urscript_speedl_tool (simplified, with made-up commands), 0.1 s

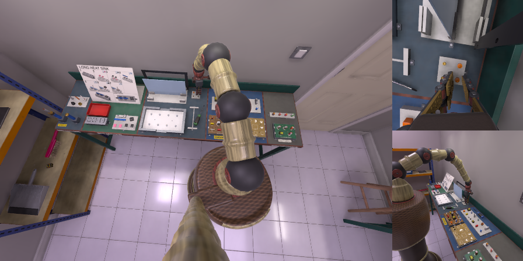R 20 1033 739, 0 100 0, -13 0 99, 22. Base. Camera 1050, 0 93 36, 100 0 0

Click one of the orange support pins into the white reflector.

speedl(in_tool([0.000, 0.000, 0.000, 0.00, 0.00, 0.00]), a=5)
rq_move(255)
set_base([0.000, 0.000, 0.00])
